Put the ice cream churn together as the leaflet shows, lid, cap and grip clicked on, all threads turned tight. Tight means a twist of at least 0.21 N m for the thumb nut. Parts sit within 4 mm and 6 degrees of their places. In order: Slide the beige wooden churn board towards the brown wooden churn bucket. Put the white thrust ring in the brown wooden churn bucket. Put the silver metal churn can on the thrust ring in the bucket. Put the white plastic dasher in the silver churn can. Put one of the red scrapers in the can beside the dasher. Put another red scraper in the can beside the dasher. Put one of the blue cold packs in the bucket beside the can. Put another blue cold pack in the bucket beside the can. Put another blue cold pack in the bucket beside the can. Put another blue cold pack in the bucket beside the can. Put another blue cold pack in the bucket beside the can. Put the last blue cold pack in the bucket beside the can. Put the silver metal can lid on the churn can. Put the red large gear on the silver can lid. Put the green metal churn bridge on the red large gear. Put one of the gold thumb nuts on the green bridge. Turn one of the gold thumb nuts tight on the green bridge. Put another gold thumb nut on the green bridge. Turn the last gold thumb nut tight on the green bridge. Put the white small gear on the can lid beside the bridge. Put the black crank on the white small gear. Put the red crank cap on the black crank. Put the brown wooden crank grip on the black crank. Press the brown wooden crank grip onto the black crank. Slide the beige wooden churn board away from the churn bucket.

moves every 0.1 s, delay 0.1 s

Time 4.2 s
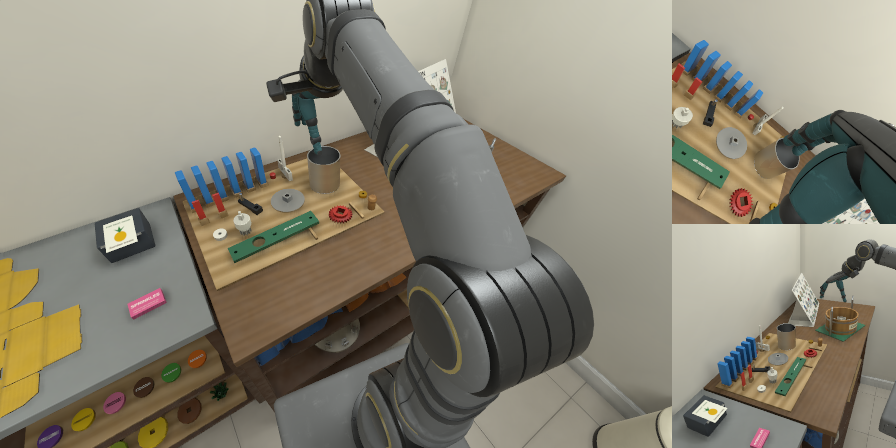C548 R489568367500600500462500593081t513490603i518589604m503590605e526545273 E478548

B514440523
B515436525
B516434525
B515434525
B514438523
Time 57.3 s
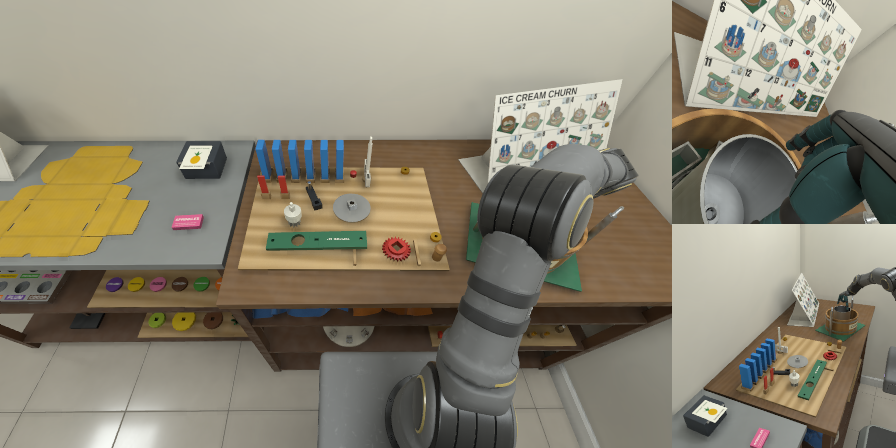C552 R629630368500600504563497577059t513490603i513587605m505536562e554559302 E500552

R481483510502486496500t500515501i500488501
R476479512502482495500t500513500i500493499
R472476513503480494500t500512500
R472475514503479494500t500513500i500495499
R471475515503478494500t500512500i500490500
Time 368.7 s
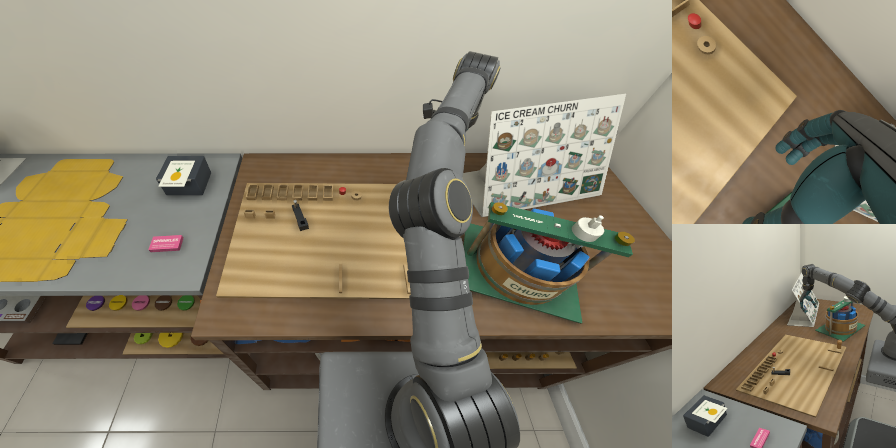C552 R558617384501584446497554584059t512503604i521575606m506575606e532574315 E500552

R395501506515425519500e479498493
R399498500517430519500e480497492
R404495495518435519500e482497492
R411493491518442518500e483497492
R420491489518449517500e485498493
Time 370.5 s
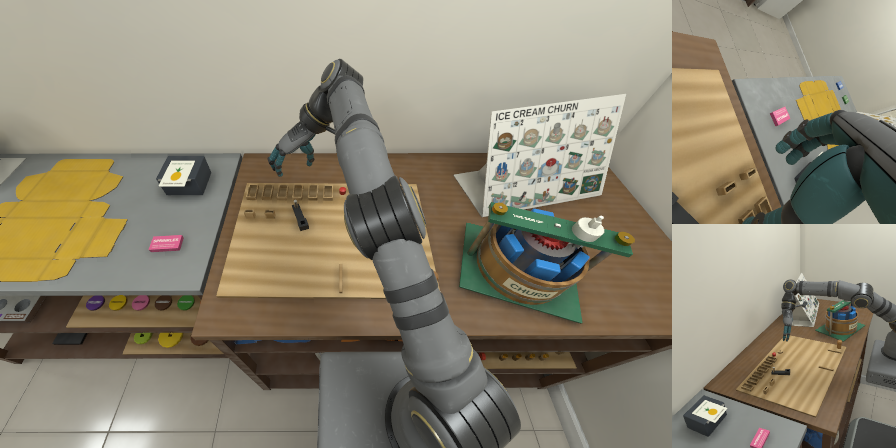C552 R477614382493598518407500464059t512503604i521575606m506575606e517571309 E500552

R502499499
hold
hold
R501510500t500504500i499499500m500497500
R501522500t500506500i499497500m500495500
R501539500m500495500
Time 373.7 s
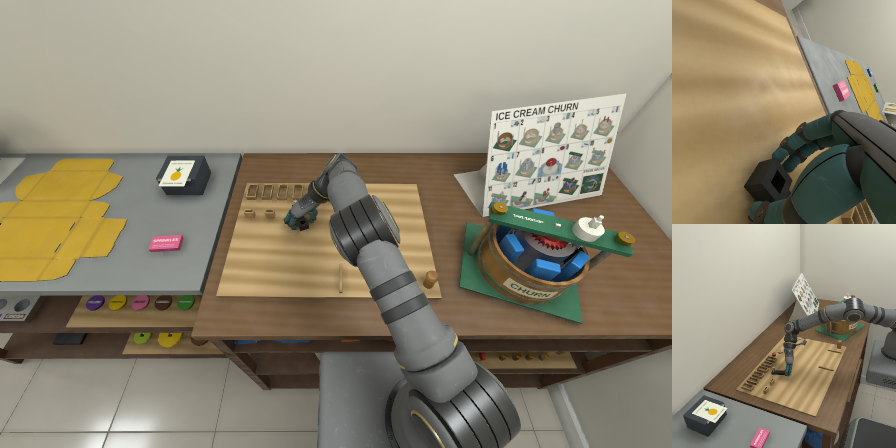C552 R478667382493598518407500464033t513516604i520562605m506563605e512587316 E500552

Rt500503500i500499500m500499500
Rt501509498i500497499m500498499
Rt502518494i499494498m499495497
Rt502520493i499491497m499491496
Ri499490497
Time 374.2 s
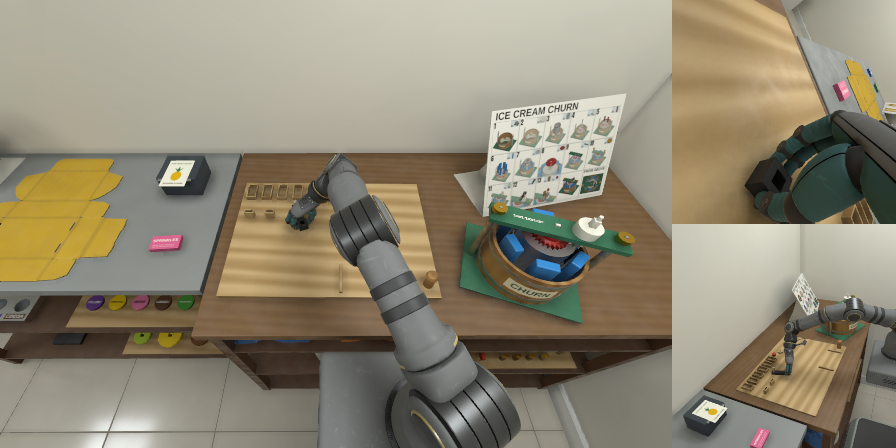C552 R478667382493598518407500464022t513523604i520558605m505558605e512587316 E500552

R501494500t501519494i499487497m500489497
R501489500i499488497m500489497
R501484500
R501484500
R500489500e497496497
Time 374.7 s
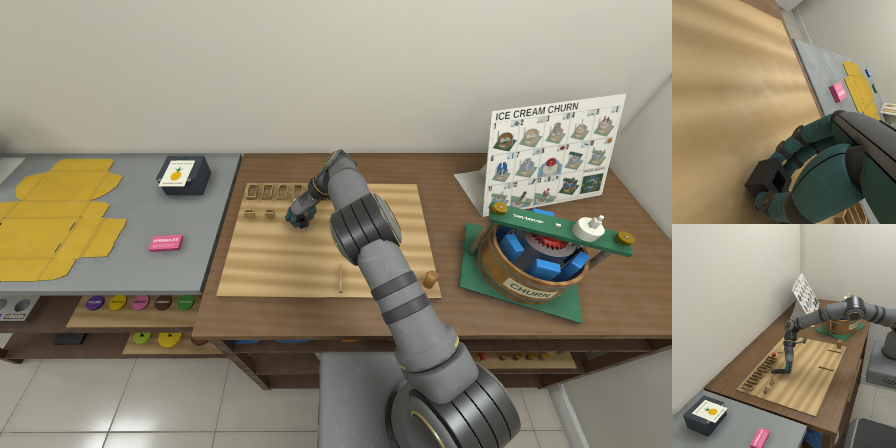C552 R478664382493598518407500464021t513523604i520557605m506557605e513586315 E500552

R500494500
hold
hold
hold
R507493500500505500500
R513485501500509500500
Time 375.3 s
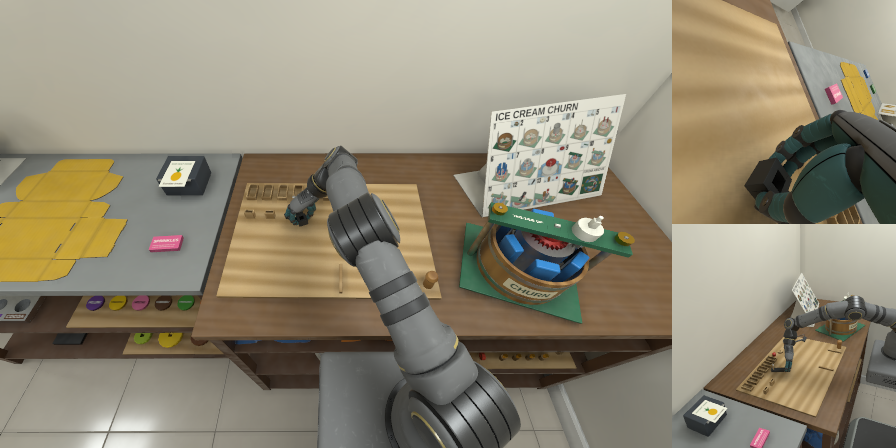C552 R477662382493598518407500464021t513523604i520557605m506557605e512585314 E500552

R521473501500515501500
R527466502500519501500
R531461502500523500500
R532460502500524500500
R532459502500524500500e507469476
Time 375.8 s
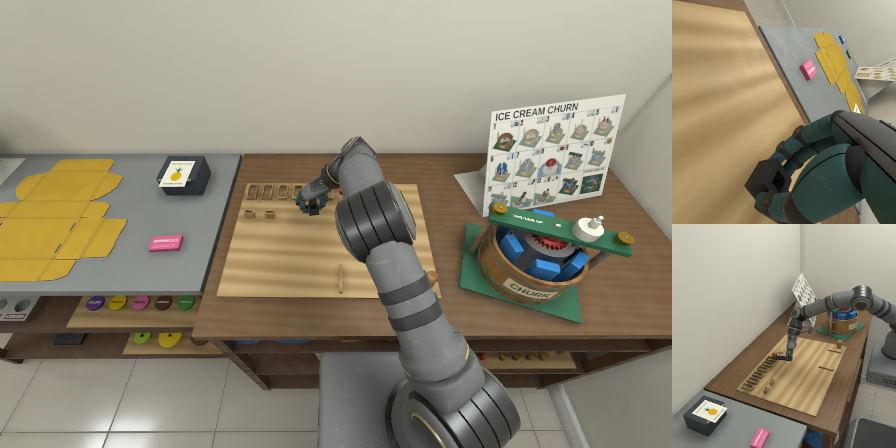C552 R487650383498598519401500490021t513523604i520557605m506557605e514573309 E500552

R532460502500523500500e507473476
R532459502500523500500e507475476
R532460502500523500500
R532460502500523500500t503520494i498489497m499490496
R532460503500524500500
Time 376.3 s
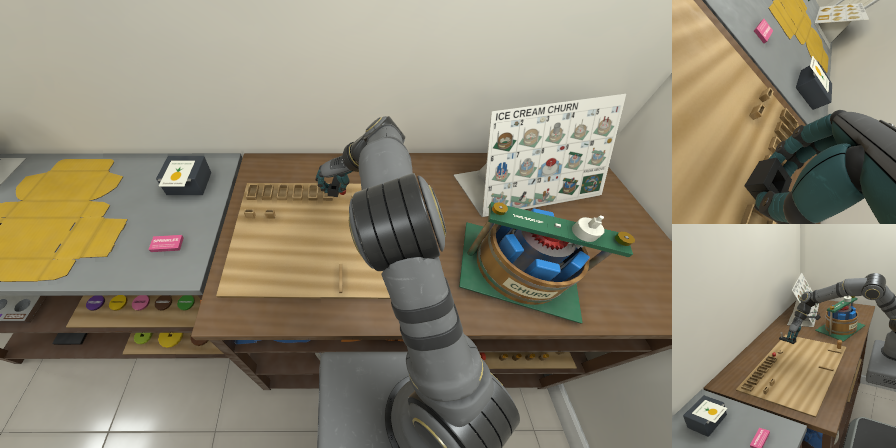C552 R500634384503598519402499521021t512523604i520557605m506557605e518561299 E500552

R532460503500524499500
R532460503500523500500
R532461502500523500500
R533463502501523500500e504489482
R533468500501524499500
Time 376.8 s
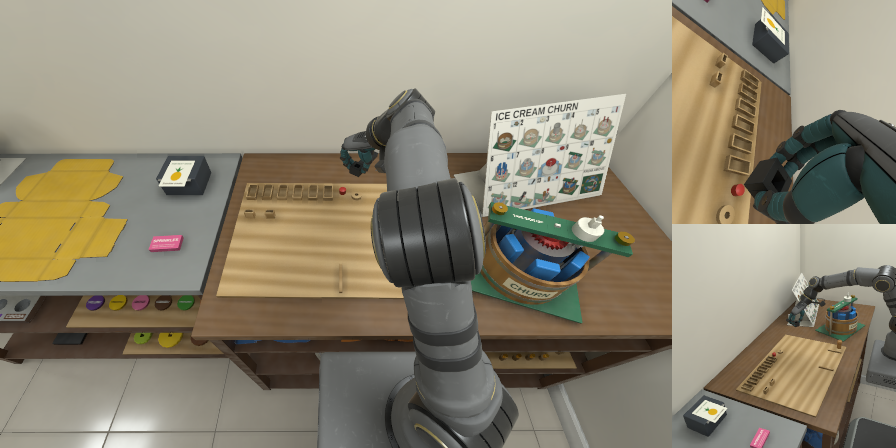C552 R515615385510598517418499557021t513523604i520557605m505557605e522553290 E500552

R534475499500524499500
R535483497500524500500
R537489495500523500500
R538495493500523499500
R538498492500523499500
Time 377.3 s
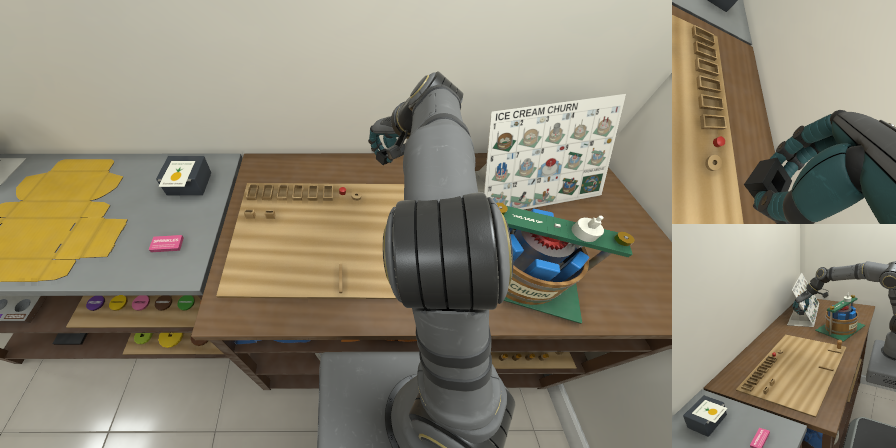C552 R529606384515598513440499580021t513523604i520557605m505557605e524550283 E500552

R538499492500524499500t501520493e495499491
R538500492500524499500e491501494
R538500492500523499500e488503497
R538500492500523499500
R538500492500523499500
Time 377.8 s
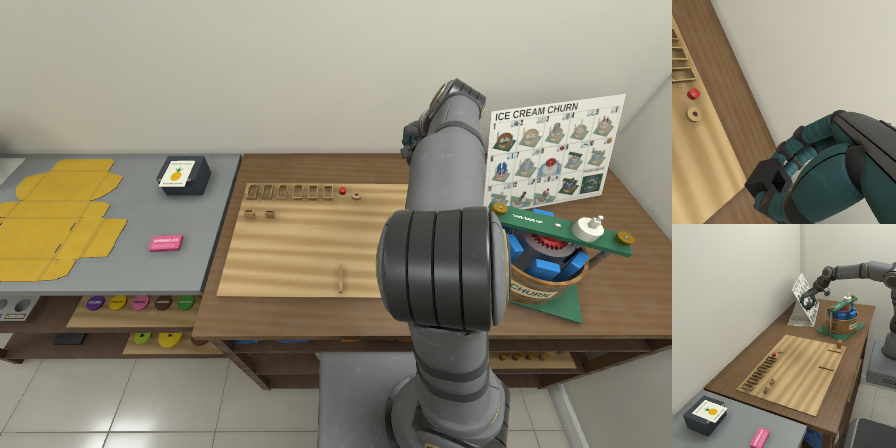C552 R547606380520598506475499597021t513523604i520557605m505557605e522549279 E500552

R536499493500522499500
R525499495500516499500
R514500497
hold
R501500500
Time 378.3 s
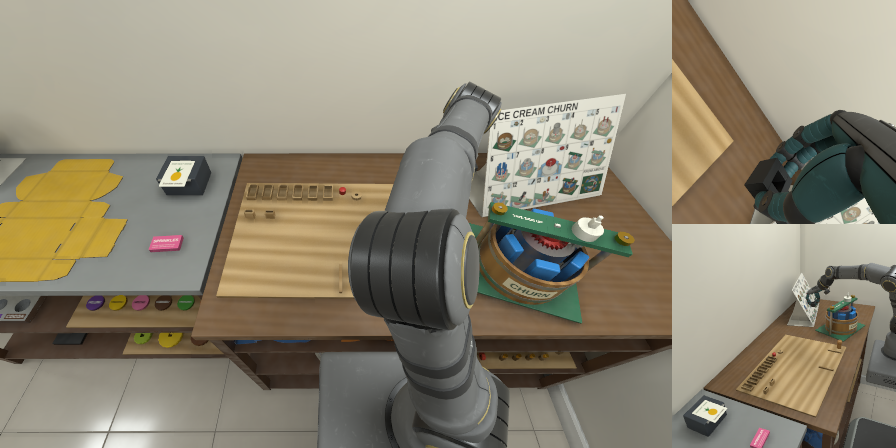C552 R558606377522598501500499600021t513523604i520557605m505557605e517551280 E500552

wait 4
R500500501
hold
Rt500520493m500490496
hold
hold
R514500497500508500500
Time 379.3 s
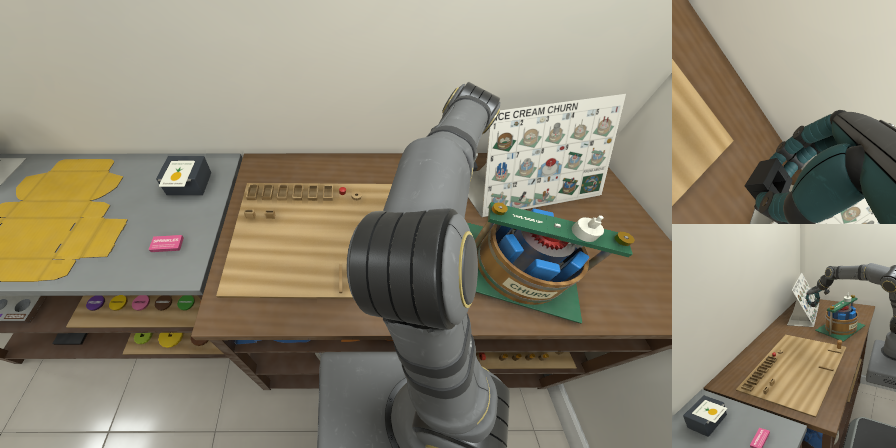C552 R558606377522598501500499600021t512523604i520556605m505557605e517551281 E500552

R527500495500516500500
R537500492500522500500
R538500492500523500500
R538500492500524499500
R539500492500524499500
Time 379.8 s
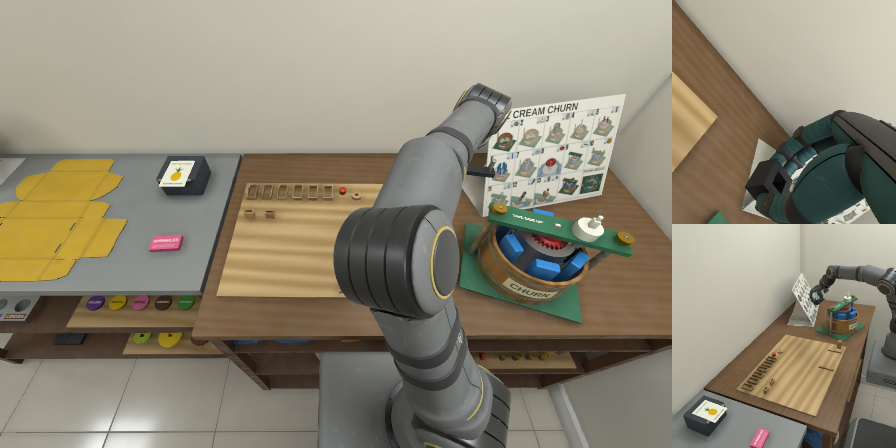C552 R567606375521598497518499598021t512523604i520556605m505557605e514554284 E500552

R539500492500524499500e492518525
R539500492500523499500
R538500491500523499500
R537499491500523499500
R536500489500524499500
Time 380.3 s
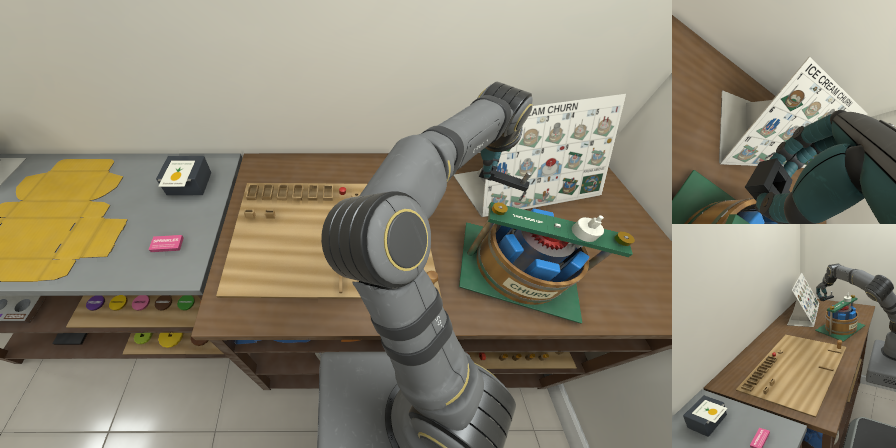C552 R585606371519597489554499584021t512523604i520556605m505557605e512561294 E500552

R534500488500524499500t503520494
R533500486500524499500
R532500485500523500500
R531499484499523500500
R530500483499523500500
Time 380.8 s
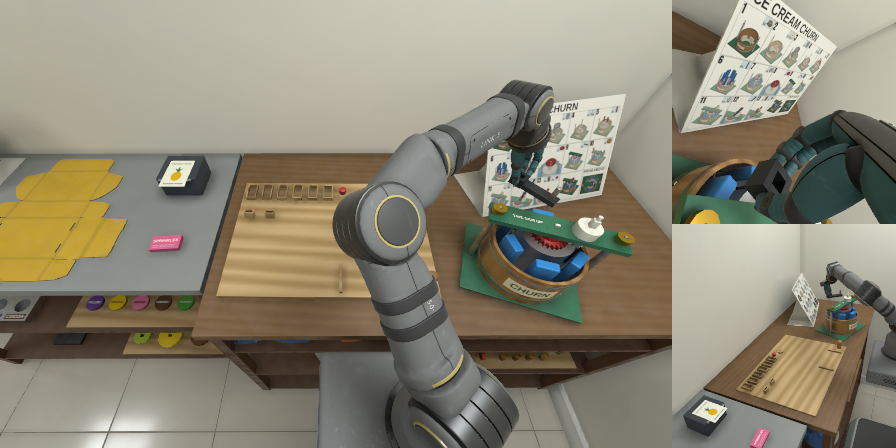C552 R599606365515597482580499560021t512522604i520556605m505557605e514568304 E500552

R529500483499524499500
R529500482499524499500e517518521
R530500482499524499500
R530500482500523499500
R530500483500523499500
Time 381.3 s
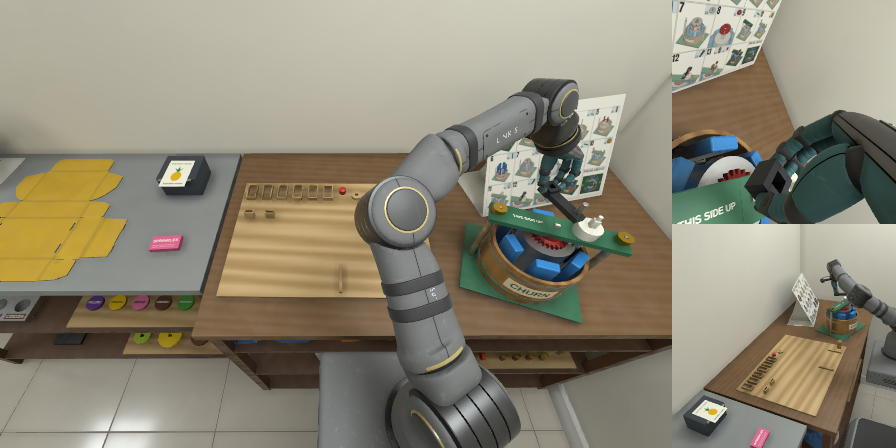C552 R612606357508597477596499527022t512522604i520556605m505556605e521575313 E500552

R530499483500523499500
R530500483499523500500
R530500482499523500500
R529500482499523500500
R528500482500523499500
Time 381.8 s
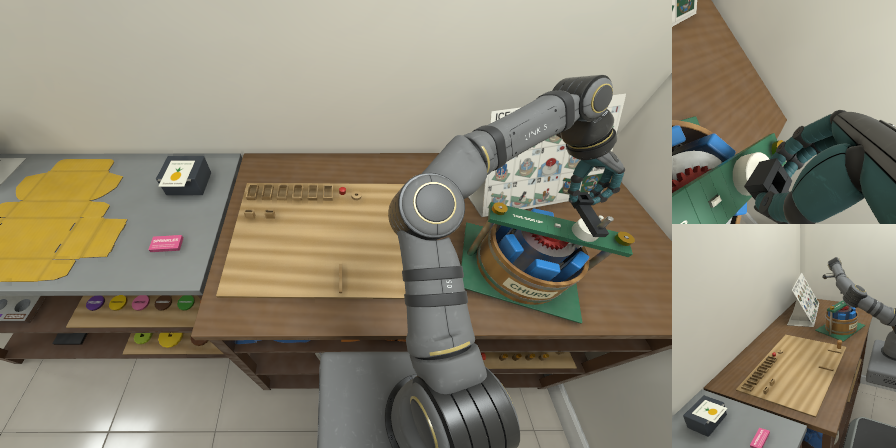C552 R624606350500597475600498493022t512522604i520556605m505556605e534579319 E500552

R523502486500519499500
R517504489500513500500
R510504494500507500500
hold
hold
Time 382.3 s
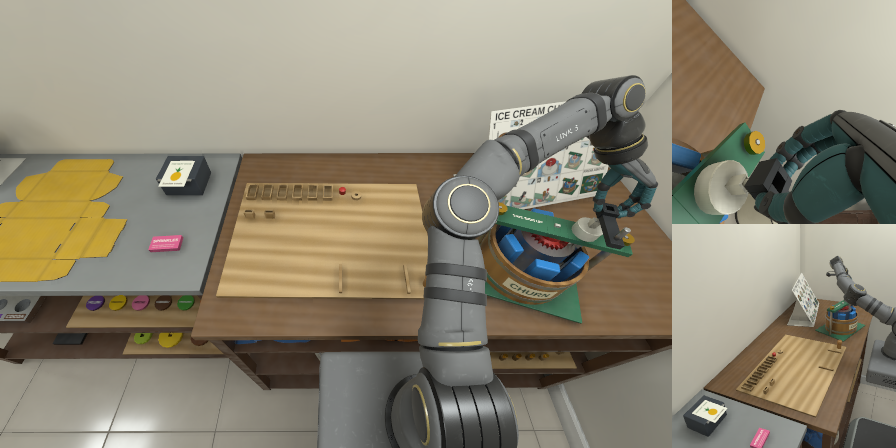C552 R633607344494597476595498467022t512522604i520556605m505556605e547583321 E500552

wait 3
R500500501
R499502502501500501500
R499504502
R500505501
R500505500
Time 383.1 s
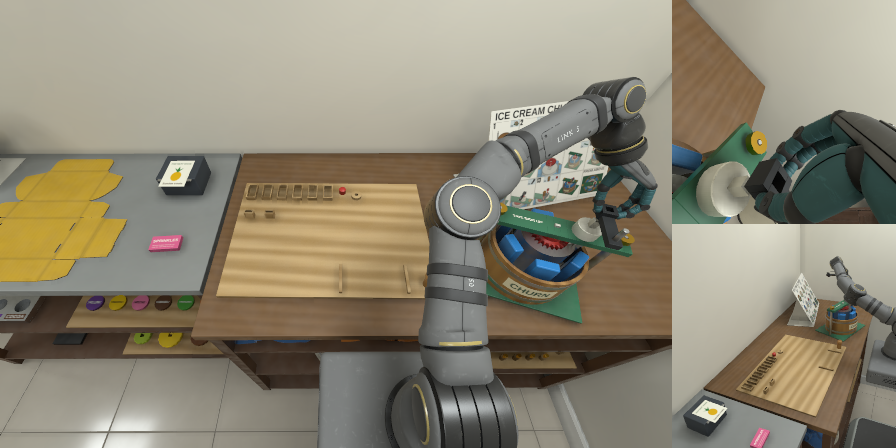C552 R633608344493597477594498467022t512522604i520556605m505556605e547583321 E500552

R500505500
R500506500
R500506501
R500507500
R500507500e498506503
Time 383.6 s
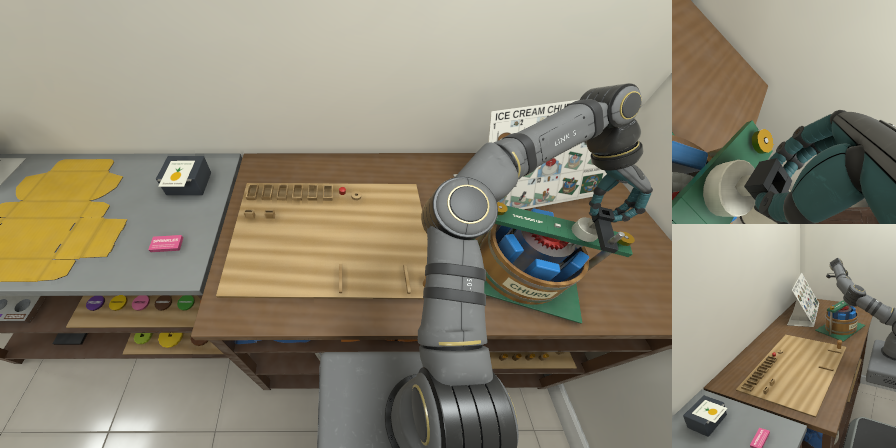C552 R634611344493597477594499467022t512522604i520556605m505556605e546583321 E500552

R500507500
R500506501
R500506500
R500506500
R500507500
